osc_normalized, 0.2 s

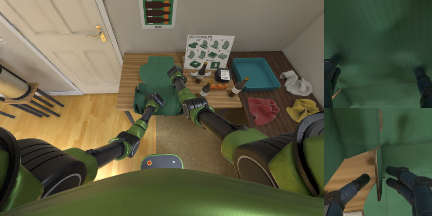R 719 -148 80, 26 6 -97, 2 100 6, 28, tips 0 -23 146, 12 22 147, -12 21 146. L 616 41 19, 35 -25 -90, 51 86 -4, 126, tips 0 75 146, 12 -74 147, -12 -74 147. Base. Camera 94 26 913, 45 -3 -89, -4 -100 2

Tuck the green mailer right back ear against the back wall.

[0.000, 0.000, 0.000, 0.000, 0.000, 0.000, 0.55, 0.000, 0.000, 0.000, 0.000, 0.000, 0.000, 0.000, 0.000, 0.000, 0.000, 0.000, 0.000, 0.000, 0.000, 0.000, -0.85, 0.000, 0.000, -0.006, 0.000, 0.000, -0.007, 0.000, 0.000, 0.000, 0.000, 0.000, 0.000]
